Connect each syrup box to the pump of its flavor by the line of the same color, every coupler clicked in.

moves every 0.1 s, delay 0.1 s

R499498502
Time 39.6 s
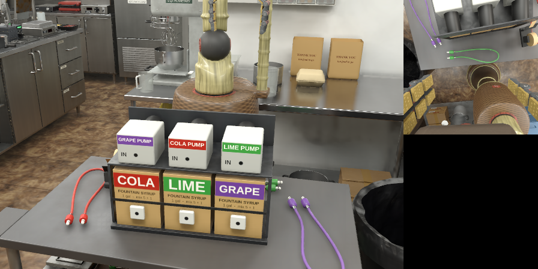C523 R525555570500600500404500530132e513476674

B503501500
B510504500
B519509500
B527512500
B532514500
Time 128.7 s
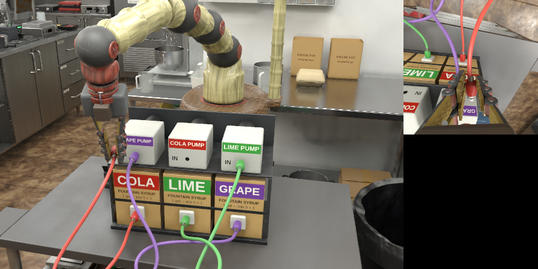C523 R449610484501596529400500504019e485540563

R547512498500506500500
R546517497500504500500
R545519497
R543518497499502499500
R535514497
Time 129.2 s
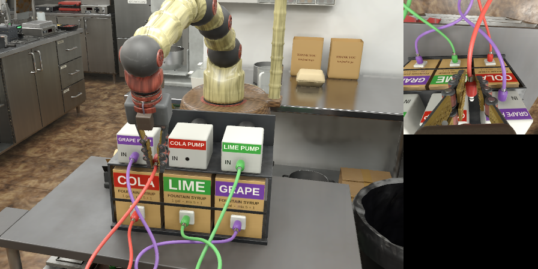C523 R474617481504595530401499516019e497535562

R526510499
R513505501
hold
R499498502
R499498502
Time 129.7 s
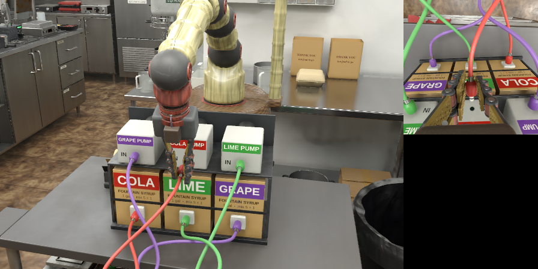C523 R486622480505596529401500517019e502534562

hold
hold
hold
hold
hold
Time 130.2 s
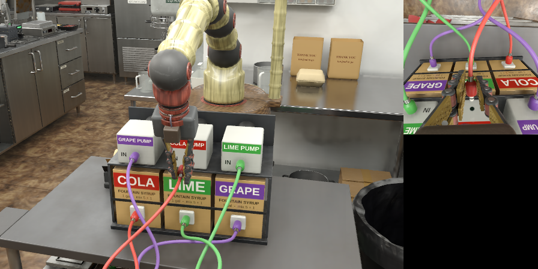C523 R486622479505596529401500517019e502534562

hold
R500497507495501501500
R501495513490501502500
R502492517487500502500
R503493518487500502500
R502496516492500501500
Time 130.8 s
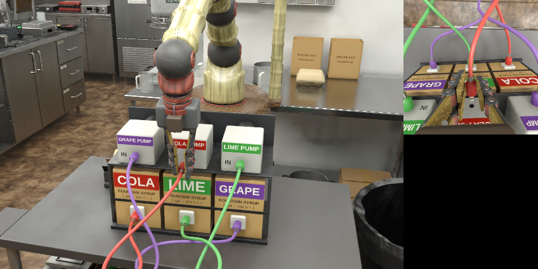C523 R487621484503599514402500517019e504521571

R502498513497500501500
R501500509500500500500
R501499508
R501499510502500499500
R501498512
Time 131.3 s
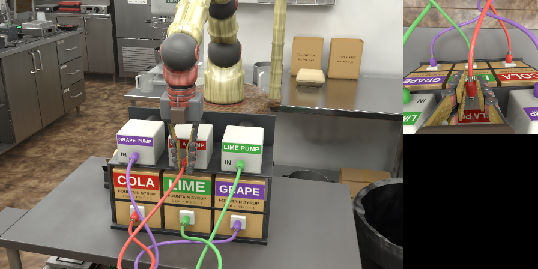C523 R488621489502600509402500518019e505513579

R501499514503500500500
R502499515503500500500
R502499515504500499500
R502499518505500498500
R501500519505500499500
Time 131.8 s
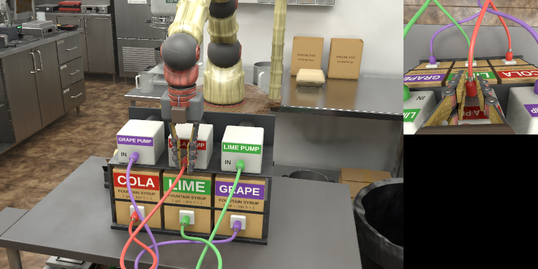C523 R488621490502599510402500518019e506511581

R501500520505500499500
R502500520
R503500519
R503500518
R502500519507499499500
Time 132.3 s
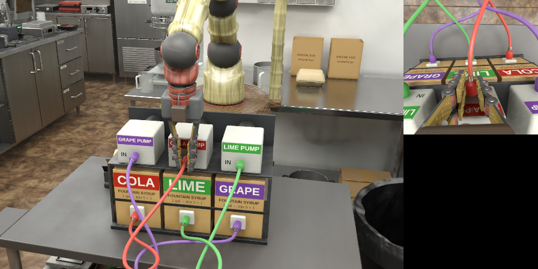C523 R488620492502600510402500518019e506509583

hold
R502500518
R501500513503500499500
R500500508501500500500
R499499503500499500500
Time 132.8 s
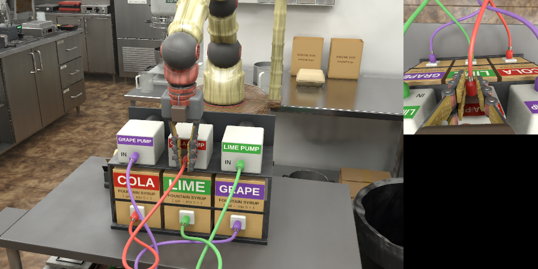C523 R488620492502600510402500518019e506509583

R499499499500499500500
hold
R499499499
hold
hold
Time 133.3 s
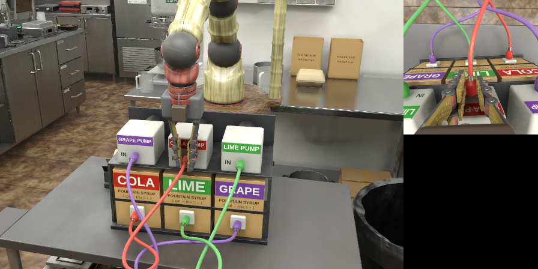C523 R488620492502600509402500518019e506511582

hold
R499499500500500500510
R499498501500500500509
hold
R499496501
R499487501
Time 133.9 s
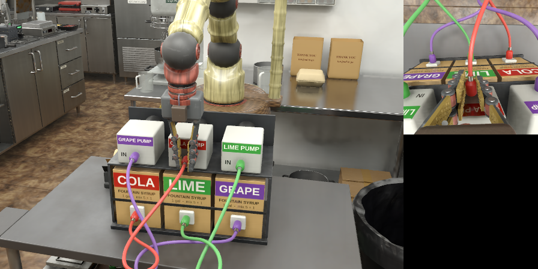C523 R488620492502600509402500518021e506511581

R499476499
R499469493
R498468488500500500540
R497465485500500500540
R497463487500500500540
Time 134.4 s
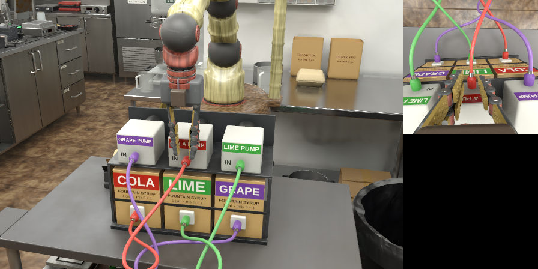C523 R488609488502600509402500518028e506510581

R498459499500500500540
R499459511500500500540
R500463514499500500540
R500473510500500499540
R499486504501500499540
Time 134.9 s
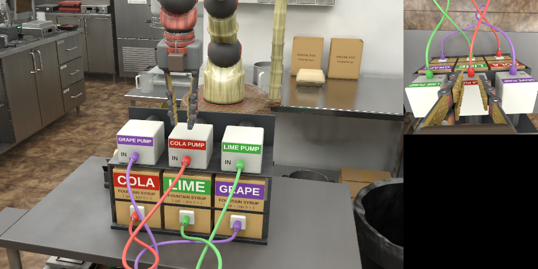C523 R488589488502600509402500518028e506505585

R499497500501500500540
R499501500500500500540
R500498502500500500540
R500496504500500500540
R500497503500500500540
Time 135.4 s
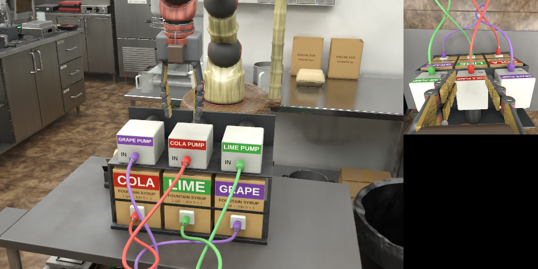C523 R488586488502600510402501518062e506504585

R499499502500500500540
R499500501500500500540
R499499501499500500540
R499498502499500500535
hold
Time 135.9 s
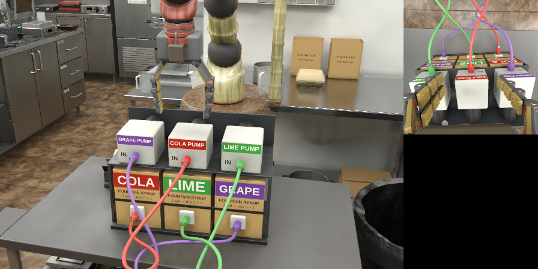C523 R488586488502600509402500518106e506504585

hold
hold
R499499501
R498499501
hold
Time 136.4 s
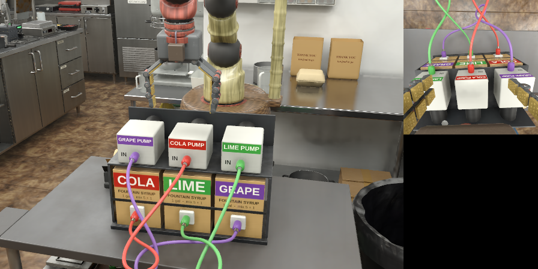C523 R488586488502600509402500518132e506504585

R499498502
hold
hold
hold
hold
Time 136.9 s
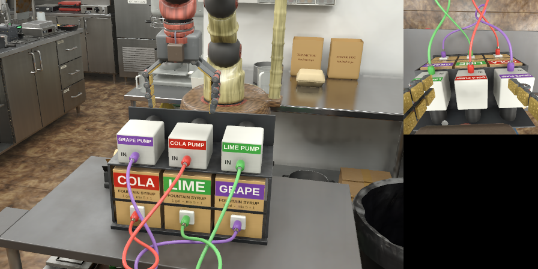C523 R487586488502600509402500518132e506504585

hold
hold
hold
hold
hold
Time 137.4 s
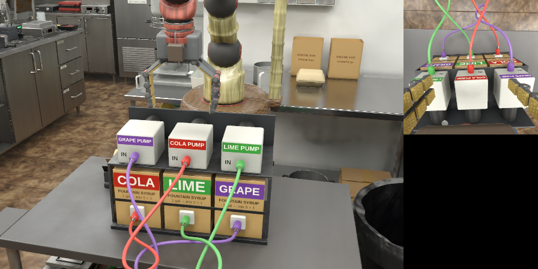C523 R487586488502600509402500518132e506504585

done
